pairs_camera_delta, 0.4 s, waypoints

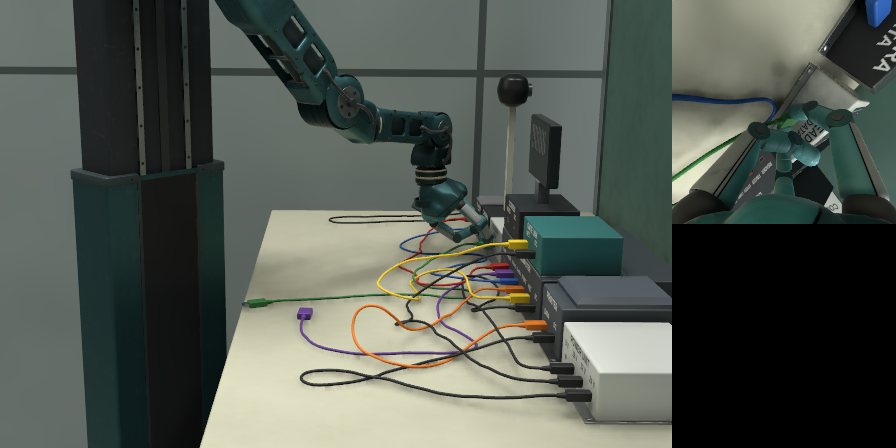R 277 39 1826, 67 73 15, 74 -65 -14, 24, tips 0 29 107, 13 8 150, -14 8 150. Base. Camera 480, 1 -97 -23

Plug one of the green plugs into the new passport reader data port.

position x=+0 y=-2 z=+0 rotation rx=+0.3 ry=+0.1 rz=-0.4 grip=-15 thumb thumb_x=+0 thumb_y=+0 thumb_z=+0 index index_x=-12 index_y=-7 index_z=-6 middle middle_x=+11 middle_y=-7 middle_z=-5 | base forward=+0 left=+0 turn_left=+0.0
